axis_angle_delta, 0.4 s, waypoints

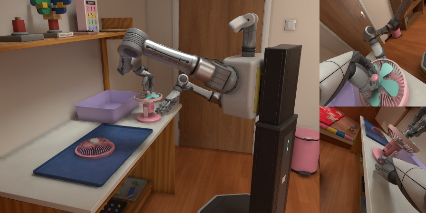R 574 -41 0, 1 5 -100, 10 99 5, 39, tips 30 105 101, 29 155 104, 5 166 110, -19 157 105. L 610 138 178, 0 0 -100, -16 99 0, 19, tips 15 -30 134, 26 -66 135, 7 -66 135, -11 -44 71. Base. Camera -539 1296 594, 64 -70 -30, -74 -67 -3

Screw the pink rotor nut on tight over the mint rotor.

right position: -0.1 -0.1 -0.6; rotation: -0.96 0.27 0.01 2.8; gripper: 2.4; thumb: 0.0 -0.1 0.1; middle: 0.0 -1.1 1.1; ring: 0.1 -0.1 0.0
left position: 0.0 0.1 0.0; rotation: 0.00 0.01 -1.00 9.5; gripper: 0.3; thumb: 0.1 -1.1 -0.3; index: -0.1 0.6 -0.2; middle: 0.0 0.6 -0.2; ring: 0.0 0.0 -0.5
base: 0.0 0.0 0.0
